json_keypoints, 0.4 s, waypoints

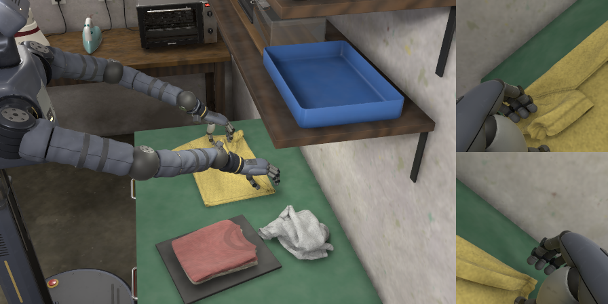R 773 -56 839, 37 0 -93, 93 1 37, 47, tips 15 16 125, 21 78 125, 4 78 125, -13 78 122, -28 80 109. L 680 251 834, 10 0 -100, -100 0 -10, 47, tips 15 -15 124, 21 -78 125, 4 -78 125, -13 -78 122, -28 -80 109. Base. Camera 389 -1311 1856, 16 81 -56, 98 -21 -2
{"right": {"points": [728.8, -55.7, 950.1, 742.4, -56.4, 826.2, 804.4, -55.9, 851.0], "thumb": [14.9, 16.2, 124.5], "index": [20.7, 77.8, 125.0], "middle": [4.2, 78.0, 125.0], "ring": [-12.9, 77.8, 121.7], "little": [-27.9, 79.6, 109.2]}, "left": {"points": [668.3, 250.3, 953.4, 646.6, 250.6, 830.7, 713.6, 250.4, 837.3], "thumb": [15.0, -15.4, 124.3], "index": [21.2, -77.8, 125.1], "middle": [3.7, -77.6, 125.0], "ring": [-12.7, -78.0, 121.8], "little": [-27.8, -80.3, 109.1]}, "base": [0.0, 0.0, 0.000]}

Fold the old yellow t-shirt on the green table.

{"right": {"points": [693.3, -65.0, 1021.0, 683.3, -65.8, 896.8, 748.9, -65.5, 909.5], "thumb": [14.9, 15.5, 124.6], "index": [20.8, 78.3, 125.3], "middle": [3.6, 78.0, 124.7], "ring": [-12.9, 77.9, 121.6], "little": [-27.9, 79.8, 109.2]}, "left": {"points": [646.8, 250.4, 1021.1, 614.7, 250.8, 900.6, 682.8, 250.7, 901.6], "thumb": [15.1, -15.0, 123.7], "index": [21.3, -78.0, 125.1], "middle": [4.3, -77.5, 124.5], "ring": [-12.5, -78.7, 121.3], "little": [-28.3, -79.6, 109.6]}}
